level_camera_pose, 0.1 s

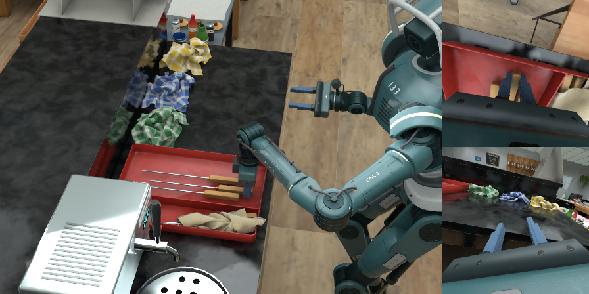R 253 1328 1716, -99 2 15, 13 -42 90, 47. L 91 1341 1299, 0 100 0, -15 0 -99, 17. Base. Camera 1359, 1 67 74, 100 -1 0
R563832679401502515513458590047 L523835575500600500485500401017 B500500500

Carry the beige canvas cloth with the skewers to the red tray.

L523835576500600500485500401013
